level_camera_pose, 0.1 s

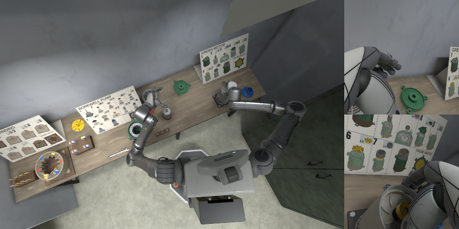R 394 1264 550, -1 100 0, 29 0 96, 93, tips 9 -6 134, 26 102 136, 7 105 135, -11 101 131. L -70 1146 455, 73 64 24, 32 -1 -95, 104, tips 8 15 130, 25 -117 132, 7 -117 133, -12 -118 128. Base. Camera 1436, -1 96 28, 100 1 0
R599816388499600500529500596093t500500500i500500500m500500500r500500500 L483787364573564524532499405104t500500500i500500500m500500500r500500500 B500500500

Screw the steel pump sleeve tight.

R599816388500600500571500571078t497517502i498487501m500492500r500496500 L483786364573564524532499405104t500500499r500501500
